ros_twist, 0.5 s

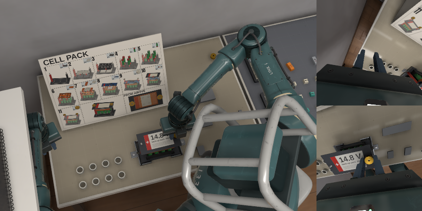R 324 -84 903, 0 1 -100, -45 -89 -1, 24. L 568 273 917, 0 0 -100, -20 -98 0, 26. Base. Camera 11 309 2144, 32 -31 -90, -67 -74 2

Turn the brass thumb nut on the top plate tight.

right_twist: {linear: {x: 0.000, y: 0.000, z: 0.000}, angular: {x: -0.01, y: 0.00, z: -0.66}}
right_gripper: {position: 0.000}
left_twist: {linear: {x: 0.000, y: 0.000, z: 0.000}, angular: {x: 0.00, y: 0.00, z: 0.00}}
left_gripper: {position: 0.026}
cmd_vel: {linear: {x: 0.000, y: 0.000}, angular: {z: 0.000}}
